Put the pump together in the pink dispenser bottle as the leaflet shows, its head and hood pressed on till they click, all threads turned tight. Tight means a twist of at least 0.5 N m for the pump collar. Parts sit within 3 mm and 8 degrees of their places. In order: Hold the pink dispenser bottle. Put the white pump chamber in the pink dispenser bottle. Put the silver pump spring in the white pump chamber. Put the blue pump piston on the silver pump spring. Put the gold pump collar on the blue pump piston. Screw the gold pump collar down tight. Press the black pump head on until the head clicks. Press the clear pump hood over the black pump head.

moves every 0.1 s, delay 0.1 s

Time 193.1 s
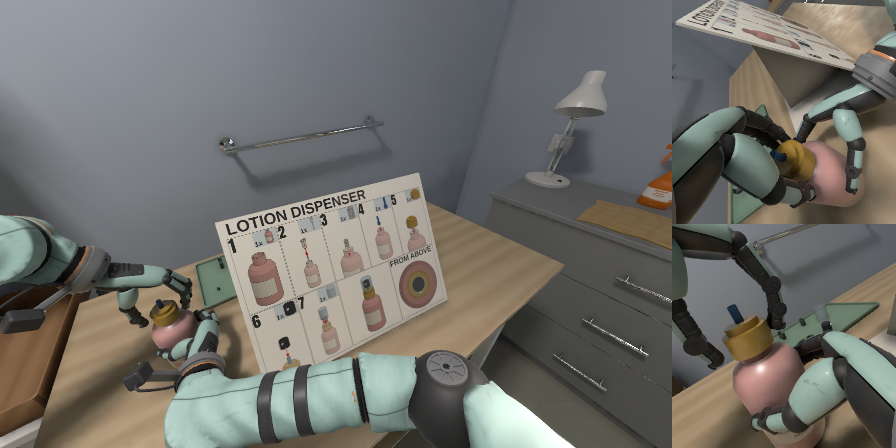C532 R425599320412536531533499594059t513504604i517576605m503576605e528574280 L424584320499600499435499424049t513492605i518431605m503430606e370529242

L502498499501448500500
L502498500501446500500
L501498500501446501500
L501497500501446501500t500498500i500501500m500502500
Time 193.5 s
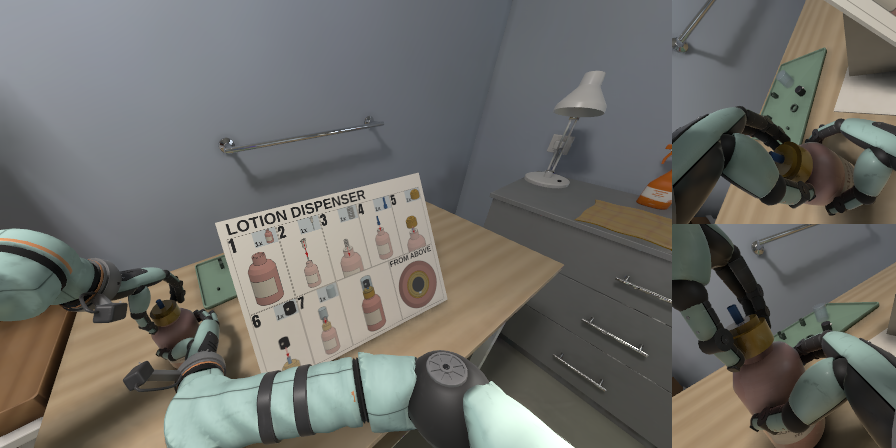C532 R425599320412536531533499594059t513504604i517576605m503576605e528574280 L424584320501600498510498400049t513491605i518430605m503430606e371529247

L501497500501445501500t500493500i500507500m500508500e515504549
L501498500501447502500t500492500i500508500m500509500
L501497500501464503500t500495500i500503500m500501500
L501497499500484502500t500490498i500506499m500502499
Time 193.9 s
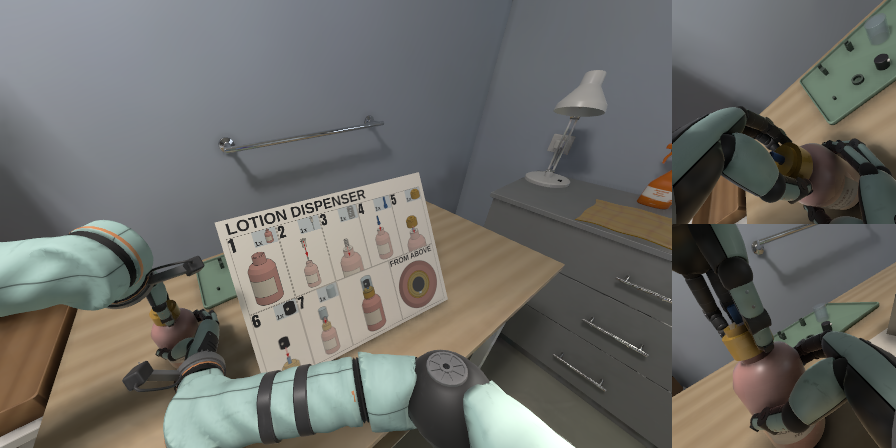C532 R425599319412536531533499594059t513504604i517576605m503576605e527574280 L424583320501600500573499431037t512486605i518437605m503437606e377530265

Lt501486497i500508498m500503498
L500498499500503501500
L501498499500519501500t502486497i500509498m500505499
L501498499499537500500
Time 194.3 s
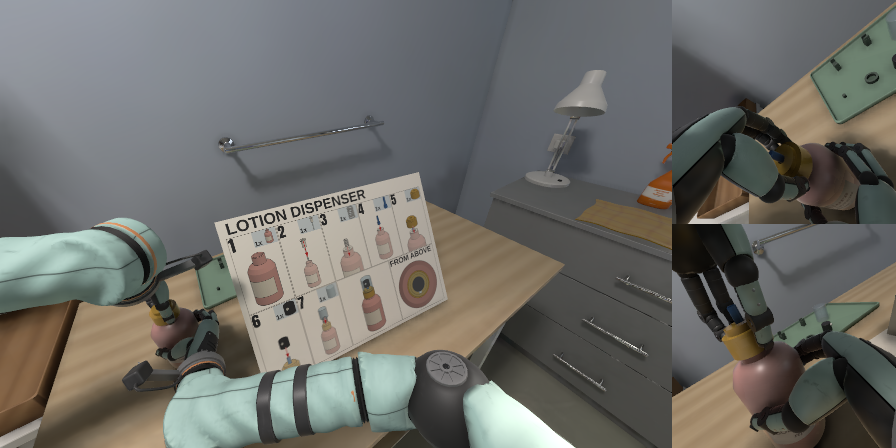C532 R425599319412536531533499594059t513504604i517576605m503576605e528574280 L424583320500600500567500426034t513484604i518438605m503438604e377530263

L500498499500547500500m501503500
L500498499501549500500i499508499
L501498499500549500500
L501498499500550500500
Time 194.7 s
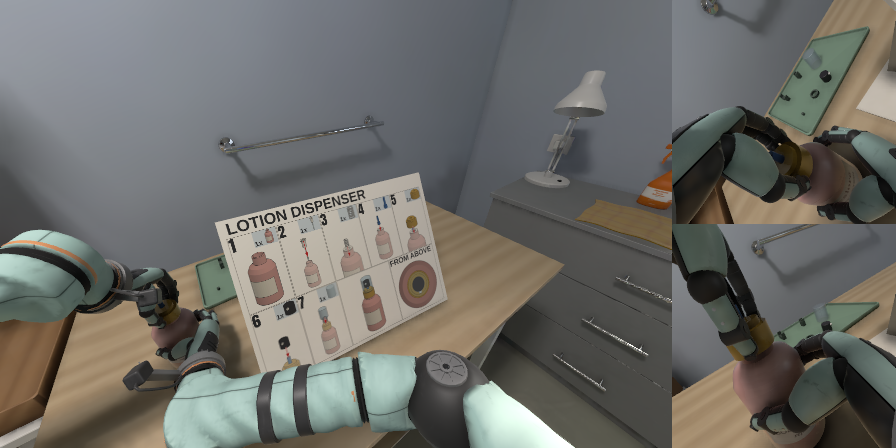C532 R425599320412536531533499594059t513504604i517576605m503576605e528574280 L425584320499600499502499400033t514484604i518438605m503438605e371529246

L500498500501549499500
L500498500501549499500t499487498
L500498500500549499500
Rt502546487m502483497 L500498500500549499500
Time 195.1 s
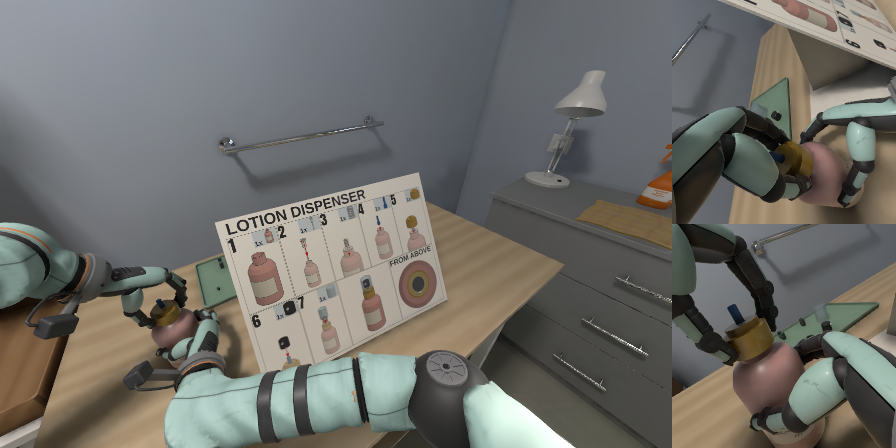C532 R425599320412536531533499594059t513504604i517576605m503576605e528574280 L424584320499600499434499425034t514484604i518437605m504438605e370529242

L501498500500549499500
L501498500500547499500
L502498500500532499500
L502498500500513499500
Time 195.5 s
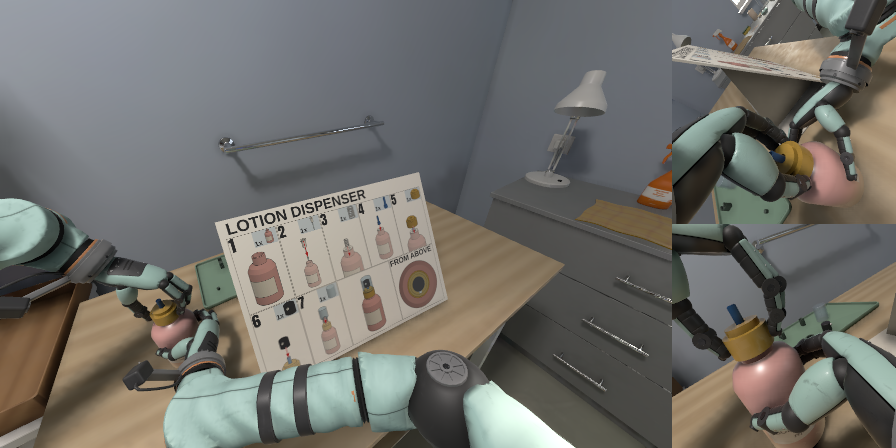C532 R425599319412536531533499594059t513504604i517576605m504576605e528574280 L424584320500600500402500479034t514484605i518437605m504438605e372531251

hold
L501498499500501500500t497487497
hold
Lt498489498i500508499
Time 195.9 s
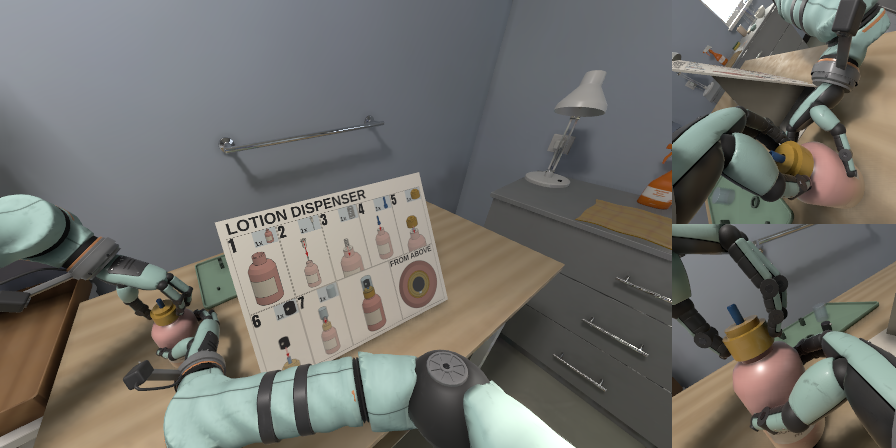C532 R425599320412536531533499594059t513504604i517576605m504576605e528574280 L424584320500600500402500481033t514484604i518437605m504438605e372531252

Lt499495500i500503500m500501500
L501498499500499500500t501500500i500499500m500499500
L501498499500498500500t500501500
L501498499500497500500t500502500i500498500m500498500
L501498499500493500500t500502500i500498500m500497500
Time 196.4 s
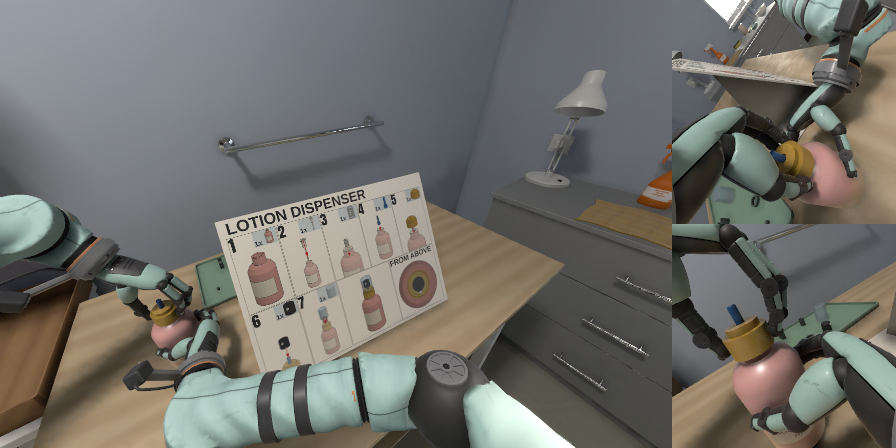C532 R425599319412536531533499594059t512504604i517576605m504576605e528574280 L424584320500600500402500479037t514486605i518436605m504437605e372531251

L501498499500487500500t500505500i500495500m500495500
L501498499500474500500t499506500i500495500m500494500
L501498499501462501500t499504500
L501498498501457501500
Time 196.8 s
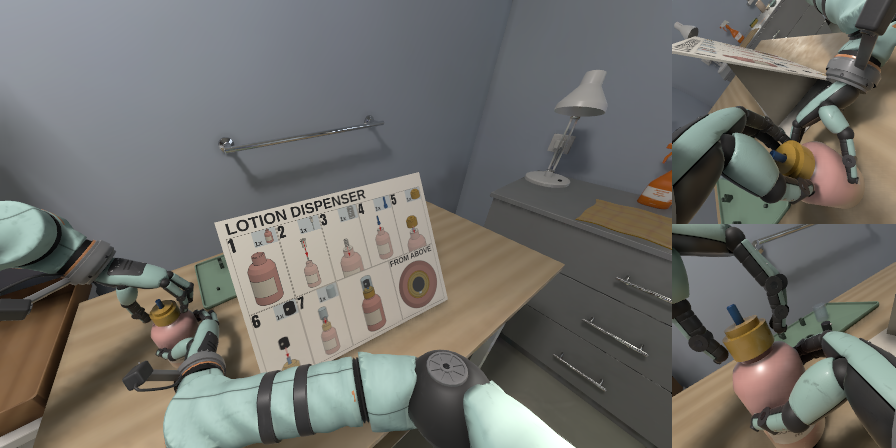C532 R425599319412536531533499594059t512504604i517576605m504576605e528574280 L424584320500600499413499451047t514490605i518431605m504431605e370529245

L501498498500455500500
L501498499500455500500
L502499499500455500500
L501499499501455500500
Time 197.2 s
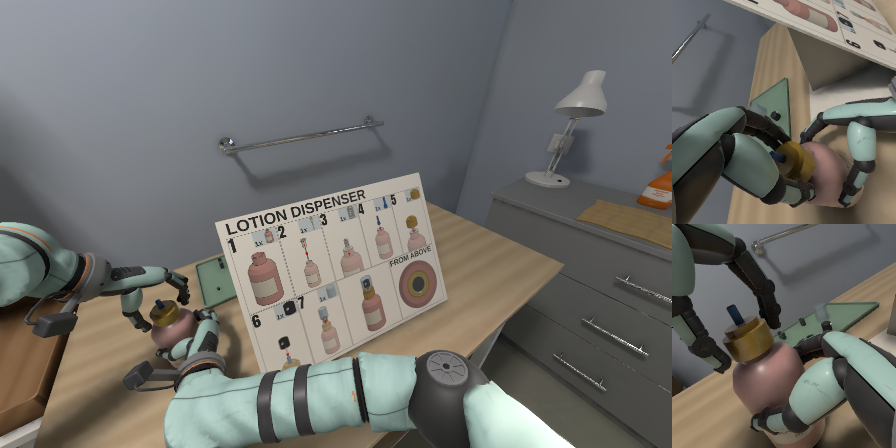C532 R425599319412536531533499594059t512504604i517576605m504576605e528574280 L424584320500600498463498407049t513491605i518430605m504430605e370528242

L501497500501455501500
L501497499501454501500
L501498499501455501500e510505539
L501498500501469501500
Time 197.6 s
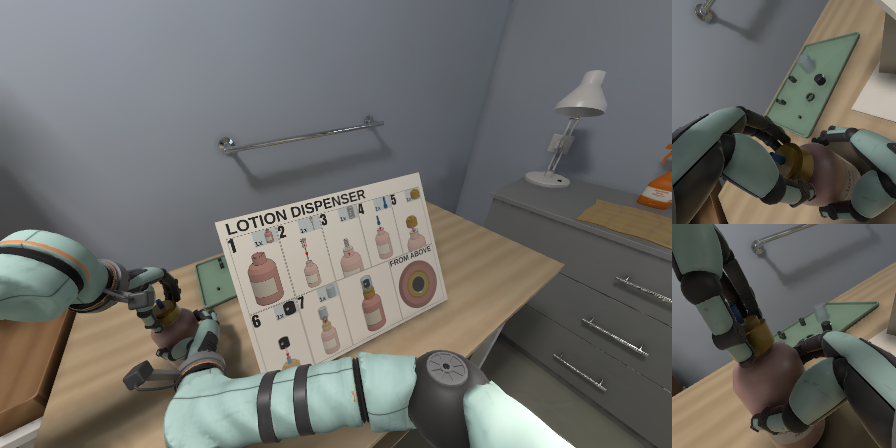C532 R425599319412536531533499594059t512504604i517576605m504576605e528574280 L424584320501600500531499405049t513491605i518430605m504430605e373530254

L501497500500486502500
L500499498499495502500
Rt504546487m500483497
L501498499500500500500
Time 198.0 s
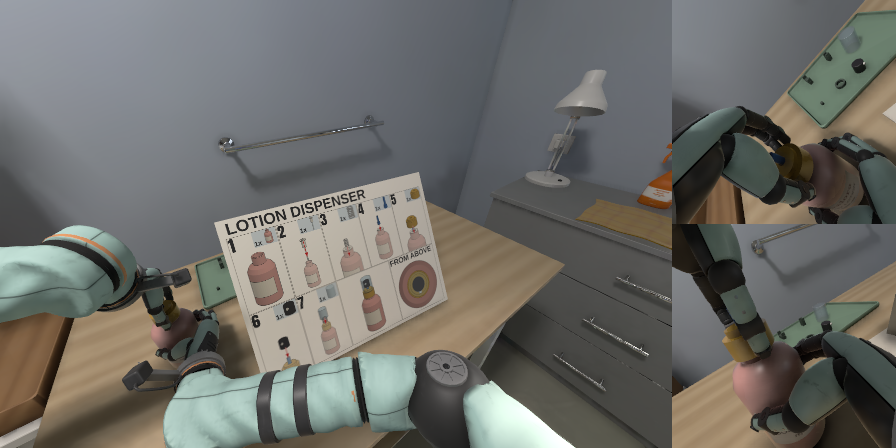C532 R425599319412536531533499594059t512504604i517576605m504576605e528574280 L424584320500600500551500414049t513491605i518430605m504430605e374530258

hold
hold
L501498498
L501498497t499499500i500501500m500501500
Lt499495500i500505500m500505500
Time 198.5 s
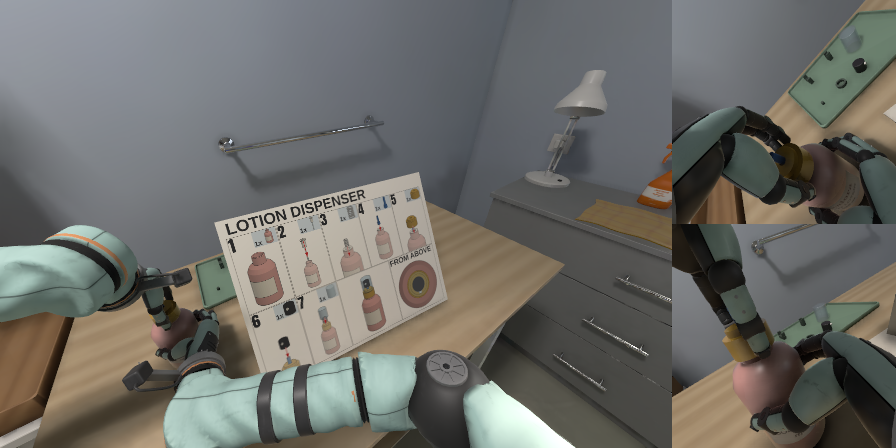C532 R425599319412536531533499594059t513504604i517576605m503576605e528574280 L424584320500600500551500414049t513491605i518430605m504430605e374530258

L501499498
Lt500495500i500505500m500505500
L501498499t500496500i500505500m500505500
Lt500496500i500505500m500505500
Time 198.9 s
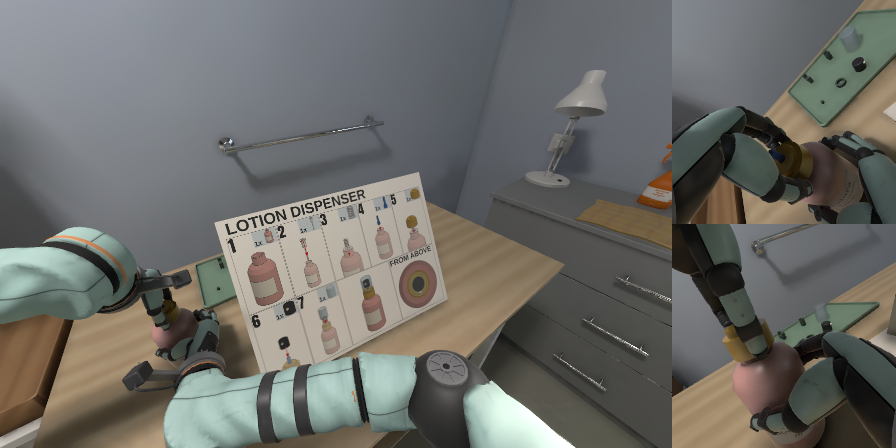C532 R425599319412536531533499594059t513504604i517576605m503576605e528574280 L424584320500600500551500414039t513487605i518435606m504435605e374530258

Lt500495500i500501500m500505500
Lt500496499i500503499m500501500
Lt502479494i499514496m500506498
Lt504464486i499525492m500511496
Lt504462484i499526491m500513495
L501498499500506500500t504462484i499527491m500514495
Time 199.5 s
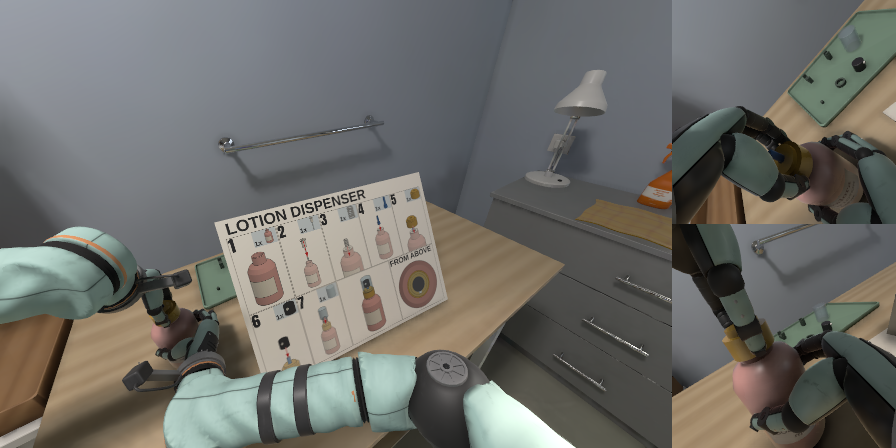C532 R425599319412536531533499594059t513504604i517576605m503576605e528574280 L424584320500600500551500414031t513482604i518438605m503438605e374530258

L501498499500515500500t504462483i499528490m501515495
L500498498500529500500t504461482
L500498498500544500500t505458480i497529489m501515495
L501499498500552500500i494528489
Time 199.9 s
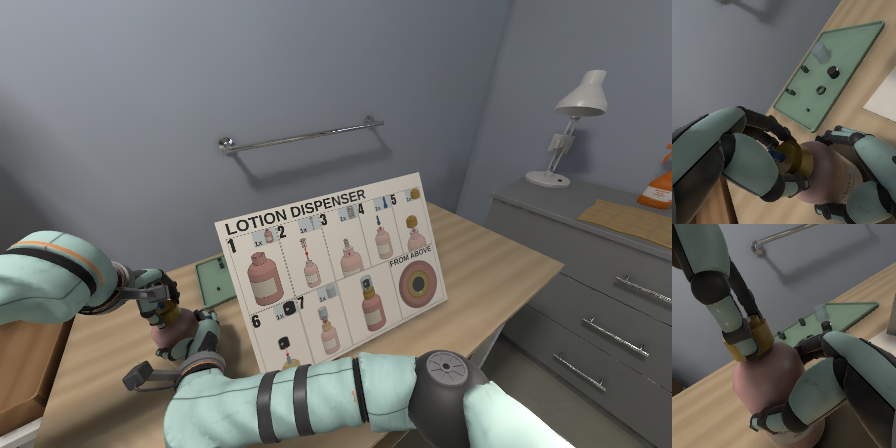C532 R425599319412536531533499594059t513504604i517576605m503576605e528574280 L424584320500600499510499401030t515482604i525440605m504439605e371529247

L501498499500553499500
L500498500501542499500m502515495
L499498501501528499500
L499498500500521500500t493461480i502530488
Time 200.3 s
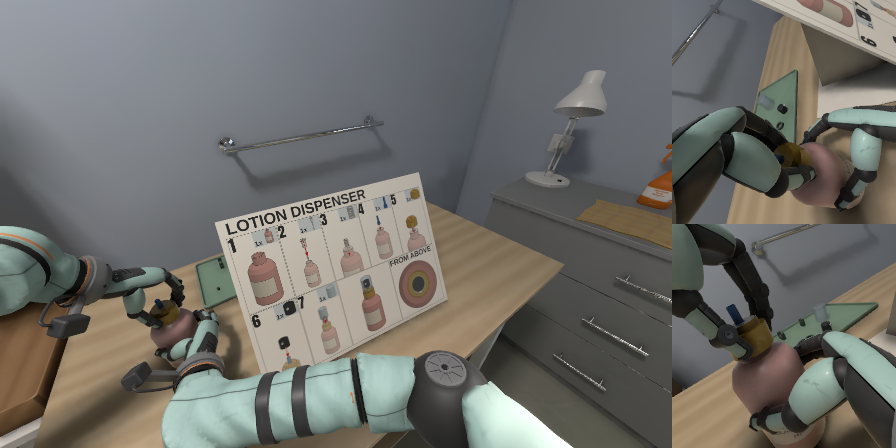C532 R425599319412536532534499594059t514504604i517576605m503576605e527574280 L424584320500600500451500413026t525479604i514439605m501441605e370529241

L499498500500519500500t489462481
L500498500500513500500
Lt484463481m503513494
hold
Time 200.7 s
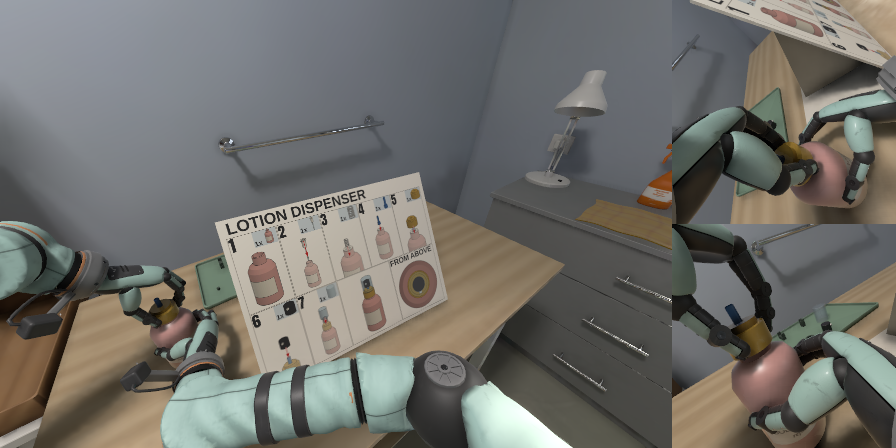C532 R425599319412536532534499594059t514504604i517576605m503576605e527574280 L424584320500600500436500423024t528478603i513440605m502442605e370529241

Lt482463481i504530487
L501498498500502500500
L501498498500511500500
L501498499499521500500
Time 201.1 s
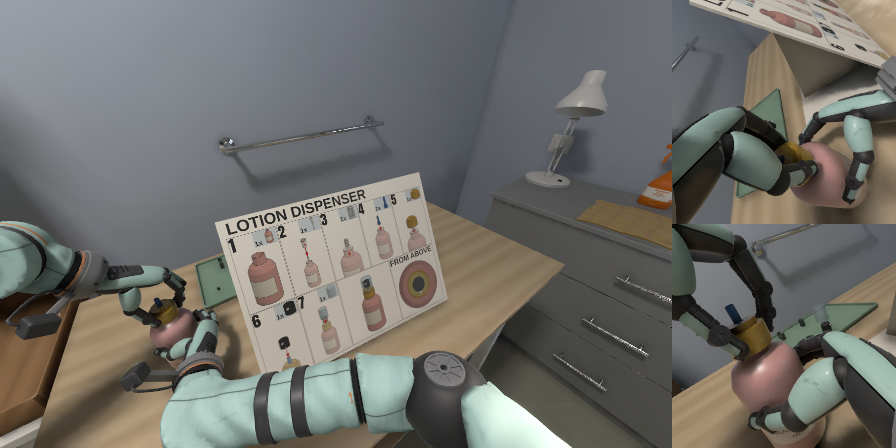C532 R425599319413536532534498594059t515504604i517576605m503576605e527574280 L424584320500600501432500427025t527478603i515440605m502442605e370529242

L501498499500518500500
hold
Rt499546486m501484498
L500499499499502500500
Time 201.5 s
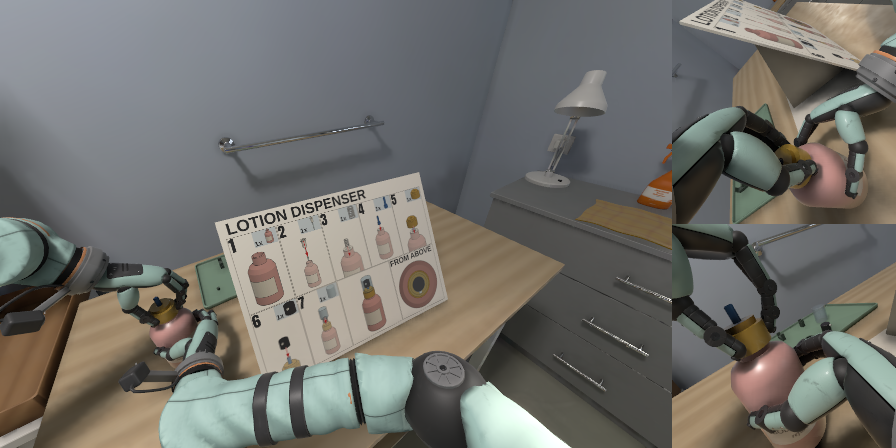C532 R425599320413536533534498594059t515504604i517576605m503575605e527574280 L424584320500600501422501437023t527477603i516441605m502442604e370529243

Li501528489m502515494
hold
L500499498500502500500
L500499499500506500500i500526489
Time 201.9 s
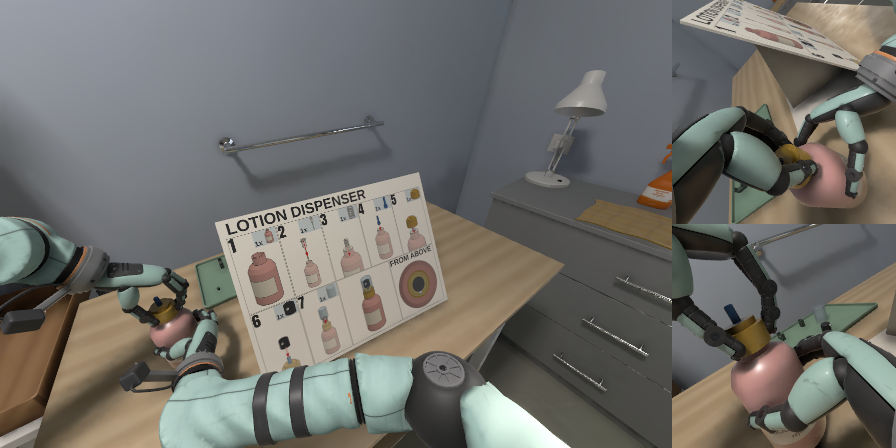C532 R424599320413536533534498594059t515504604i517576605m503576605e527574280 L424584320500600500422501437023t527477603i518442605m502442604e370529243

Rt498546486 L499499500500510500500
L499499500500509500500
Li504529487m502514494
hold
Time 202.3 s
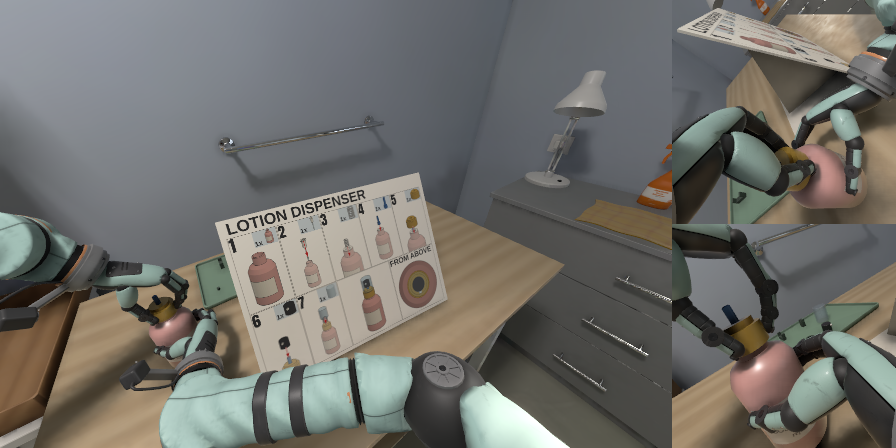C532 R424599320413536532534499594059t515504604i517576605m503576605e527574280 L424583321501600500417501445022t526476603i513442604m503442604e370530245

hold
Rt502547486i500468495 L501500499500499501500t489468484i499520492m501513495
L501500499500497501500t495486496i498507498m500506498
L502500498499495501500t501500500i498498500m499500500
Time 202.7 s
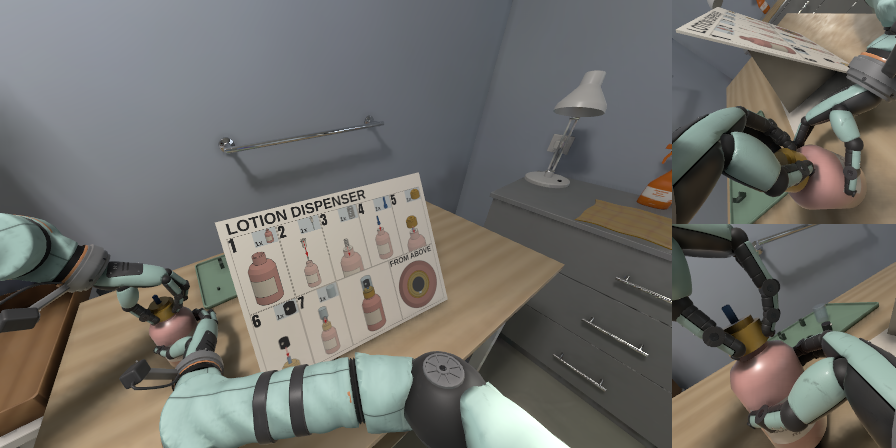C532 R424599320412536532534499594059t516504604i518576605m504576605e527574280 L424583320500600501418501442020t525476603i519445604m504441605e370529244

L502499497499492500500t501501500i499498500m500499500
L501499497500488500500t500502500i499498500m501499500
L500499498500481500500t499502500i499498500m501499500
L500499498500467500500t499504500i499496500m500497500
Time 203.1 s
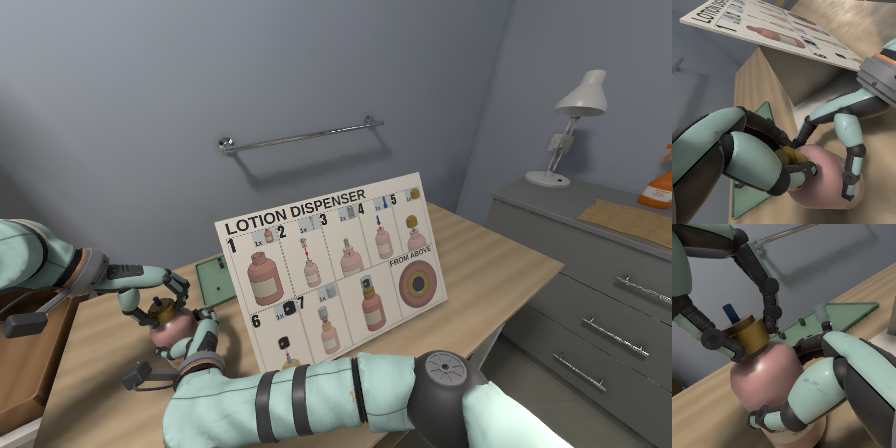C532 R425599319412536531533499594059t515504604i519576605m504576605e528574280 L424583320500600500431500428027t526479603i518441605m504438605e370529242

L501500498499454501500t493513501i499488500m500490500
L501499499499449501500t490514501i499484500m500486500
L501497500501451500500t490511501i499485500
L501496500502469500500t493505500i500496500m500497500
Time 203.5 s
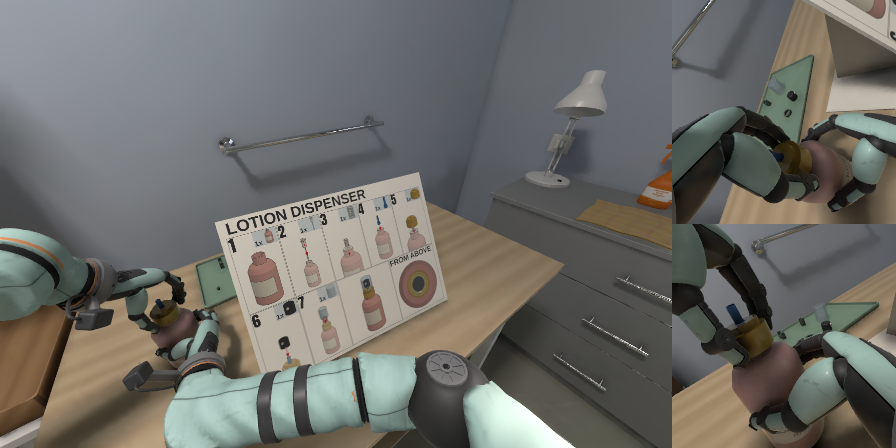C532 R425599319412536531533499594059t514504604i519576605m504576605e528574280 L424584320500600499496499400054t517492604i517425605m504425605e371528244

L501497499502489500500i501503500m500503500
Lt498500500
hold
Rt505547486m500483497 Lt499499500i500502500m500502500
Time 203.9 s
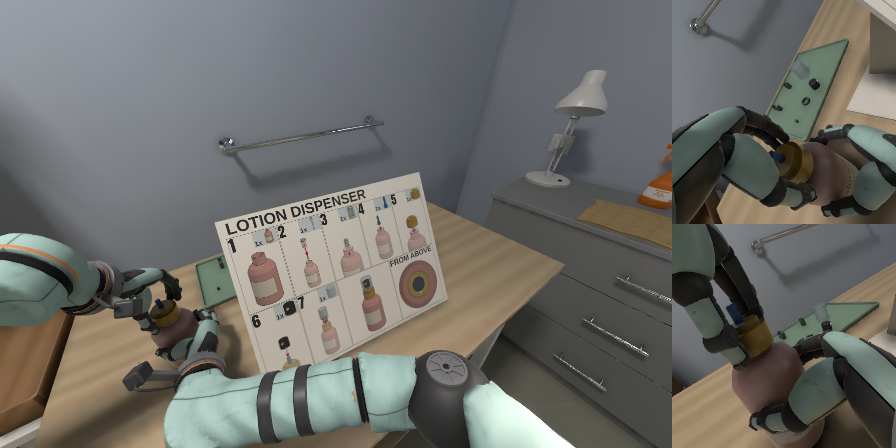C532 R425599319412536531533499594059t514504604i519576605m504576605e528574280 L424584320501600501505501400052t514493604i518428605m504428605e371529245

L499499499t499495500i500503500m500501500
L497499499t500488500i500507500m500503500
L498498498t499495500i500505500m500505500
L500498498t500496500i500505500
Lt500497500i500505500m500505500
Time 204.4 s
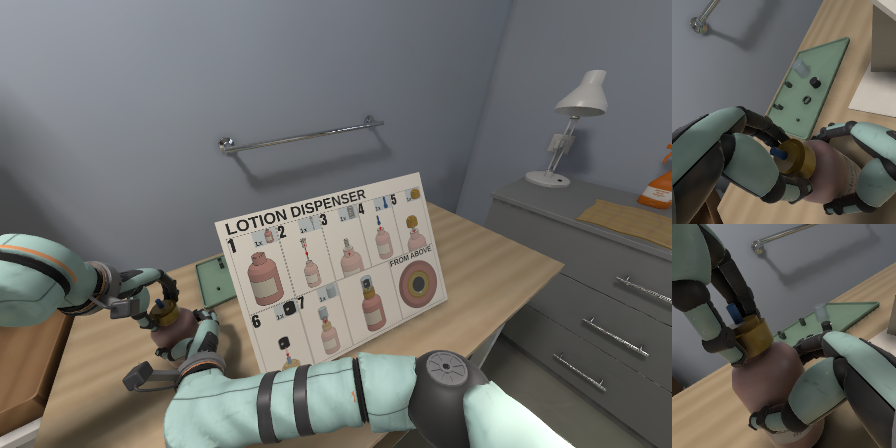C532 R425599319412536531533499594059t514504604i519576605m504576605e528574280 L423584319500600501505500400040t513485604i518434605m504432605e371528244

Lt500497500m500505500
Rt506547486i498468494 Lt500497500i500499500m500505500
Lt500502500i500499500m500505500
Lm500505500
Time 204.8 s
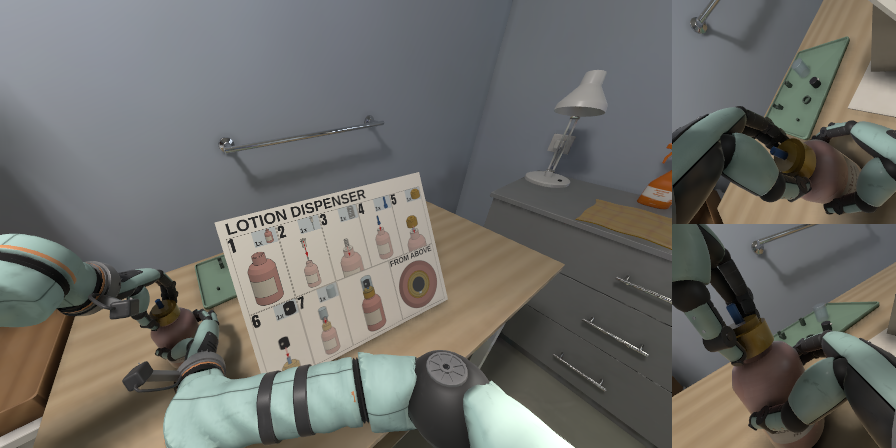C532 R425599319412536531533499594059t515504604i518576605m504576605e528574280 L423584320500600500505500400036t513484605i518435605m504437605e371528244

Lt500496500i500503500m500501500
Lt501481496i499512498m500505498
Lt503469490i499519495m500509496
Lt503469489i499521495m500511496
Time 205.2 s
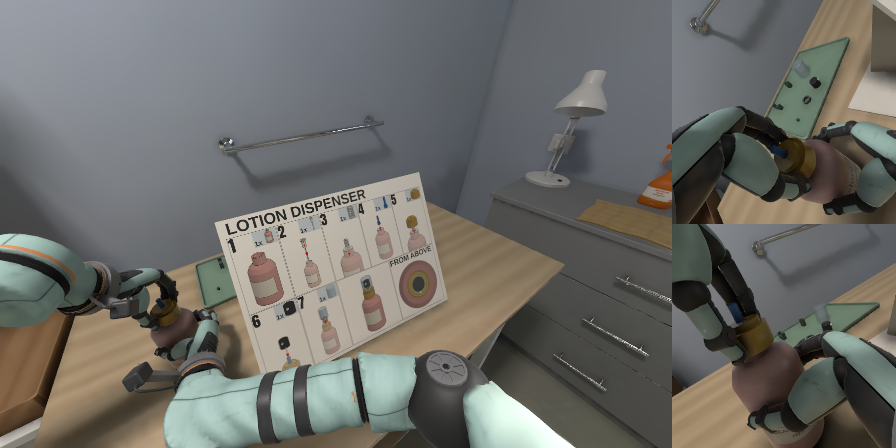C532 R425599319412536531533498594059t516504604i517576605m503576605e528574280 L423584320500600500505500400032t513482604i518436605m504439605e371528244

L501498499499501500500t503471490
L501498499500508500500t504471489i499522494m500511497
L501498499500515500500
L501498499500518500500
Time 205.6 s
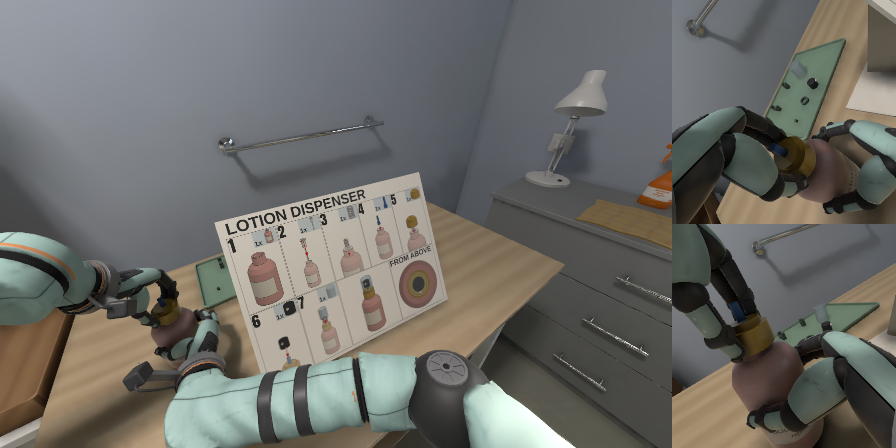C532 R425599319412536531533499594059t516504604i517576605m503576605e528574280 L423584320500600500497500400030t513481604i517436605m503441604e370528243

L501499499500518500500t502469488i500524493m501510497
L501499499500518500500t500465485i501527492m501511497
L501499500500518500500t499462482i501529490m501512496
L502499500500519500500t497460480i501531489
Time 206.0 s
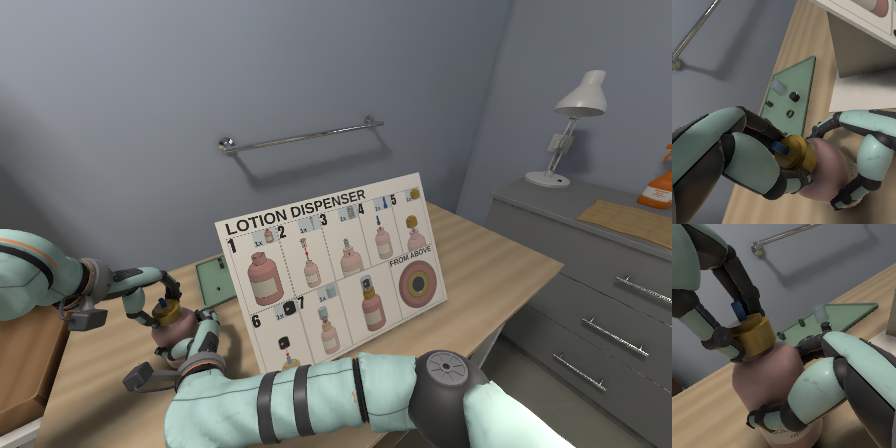C532 R425599319412536532533498594059t517504604i517576605m503576605e528574280 L423584320500600500470500405028t519480604i516436605m503443604e370528240

L502499499500519500500
L502499499500519500500t493461481
L502499499500518500500
L502499499500512500500t489463481i503532488
